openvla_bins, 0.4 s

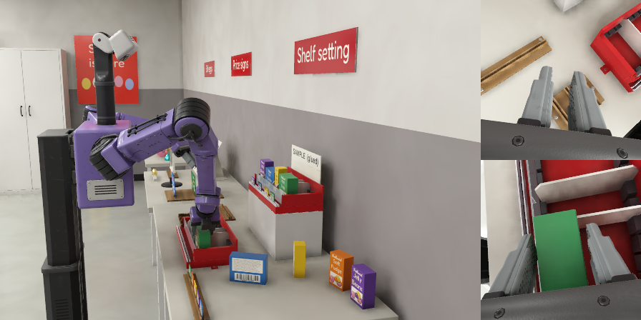R -135 249 1572, -15 65 75, 97 -4 23, 54. L -208 19 2034, 60 77 -24, -53 15 -84, 20. Base. Camera 628, 0 -98 -18

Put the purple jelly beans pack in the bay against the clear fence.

146 94 105 129 148 131 147 128 128 128 128 128 128 55 128 128 128
